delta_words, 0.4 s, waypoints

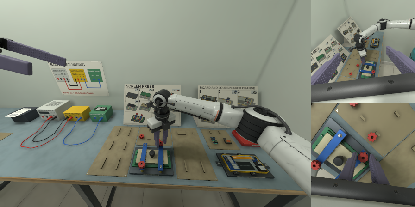R 28 440 379, 0 100 0, 84 0 54, 34. L -268 35 269, 89 38 24, 27 -3 -96, 128. Base. Camera 506, 0 48 88, 100 0 0

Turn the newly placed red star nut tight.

R right 0 tipnear 1 ccw 51 B500500500
